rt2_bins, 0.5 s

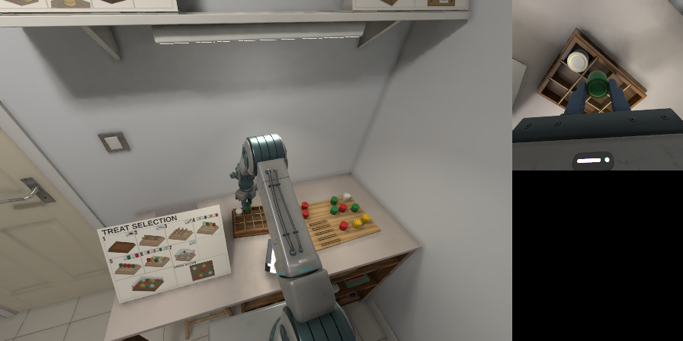R 643 16 93, 1 -1 -100, 63 -77 1, 34. Base. Head -14 40. Camera 6 130 855, 74 -19 -64, -24 -97 0

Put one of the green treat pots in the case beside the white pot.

0 128 128 101 128 129 128 200 128 128 128 128 128
